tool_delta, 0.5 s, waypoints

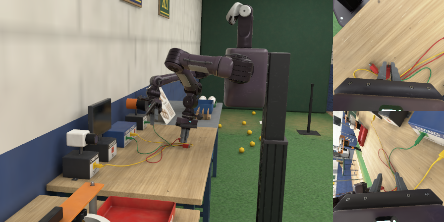R -61 420 1980, 5 62 -78, -47 71 53, 36. L 100 503 1882, -16 98 -10, -81 -19 -56, 11. Base. Camera 558, 0 18 98, 100 -2 0

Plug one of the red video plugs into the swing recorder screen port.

R517484533500500500500 L485537493476482557489
